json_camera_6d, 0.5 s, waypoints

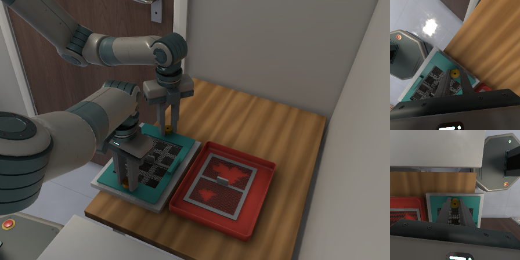R -168 129 914, -6 75 66, -85 -38 35, 25. L -80 -4 1073, -7 75 66, 91 -23 35, 25. Base. Camera 1515, 6 -75 -66
{"right": {"position": [-0.168, 0.129, 0.914], "rotation": [-0.517, 0.542, -0.663, -0.854, -0.384, 0.352], "gripper": 0.025}, "left": {"position": [-0.080, -0.004, 1.073], "rotation": [-0.409, -0.626, 0.665, 0.910, -0.227, 0.346], "gripper": 0.025}, "base": [0.000, 0.000, 0.000]}

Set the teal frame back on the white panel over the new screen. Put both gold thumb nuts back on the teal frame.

{"right": {"position": [-0.169, 0.133, 0.917], "rotation": [-0.575, 0.514, -0.636, -0.815, -0.421, 0.398], "gripper": 0.015}, "left": {"position": [-0.080, -0.002, 1.076], "rotation": [-0.336, -0.641, 0.690, 0.940, -0.177, 0.293], "gripper": 0.017}, "base": [0.000, -0.001, 0.000]}
